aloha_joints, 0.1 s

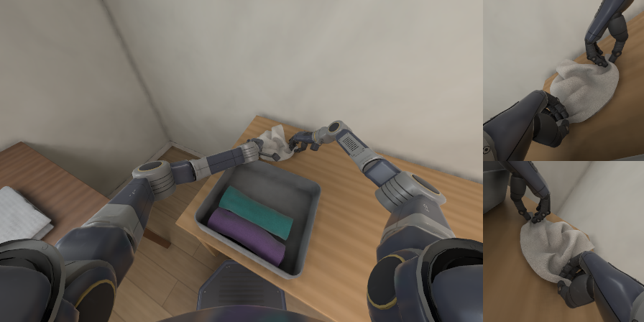R joints 39 67 -81 40 103 -50 -58, 660 -276 814, 5 5 -100, 73 68 7, 3, tips 17 45 119, 21 62 123, 4 64 123, -13 64 122, -28 66 109. L joints 2 61 -85 58 19 -47 62, 630 -82 816, 20 -6 -98, -94 28 -21, 4, tips 17 -45 118, 21 -62 123, 4 -66 123, -12 -68 122, -28 -70 109. Torso joints 573. Base. Head 0 52. Camera 110 -2 1428, 62 0 -79, 0 -100 0
[0.027, 1.061, -1.478, 1.010, 0.339, -0.816, 1.087, 0.04, 0.017, -0.045, 0.118, 0.021, -0.062, 0.123, 0.004, -0.066, 0.123, -0.012, -0.068, 0.122, -0.028, -0.070, 0.109, 0.684, 1.163, -1.417, 0.693, 1.806, -0.877, -1.020, 0.03, 0.017, 0.045, 0.119, 0.021, 0.062, 0.123, 0.004, 0.064, 0.123, -0.013, 0.064, 0.122, -0.028, 0.066, 0.109, 0.573, 0.000, 0.000, 0.000, -0.002, 0.902]

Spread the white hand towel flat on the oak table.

[0.031, 1.054, -1.481, 1.020, 0.316, -0.816, 1.102, 0.01, 0.016, -0.043, 0.120, 0.021, -0.060, 0.123, 0.004, -0.063, 0.124, -0.012, -0.063, 0.122, -0.028, -0.065, 0.109, 0.684, 1.162, -1.418, 0.690, 1.805, -0.878, -1.020, 0.00, 0.016, 0.046, 0.119, 0.021, 0.056, 0.122, 0.004, 0.061, 0.123, -0.013, 0.061, 0.122, -0.028, 0.064, 0.109, 0.573, 0.000, 0.000, 0.000, 0.000, 0.902]
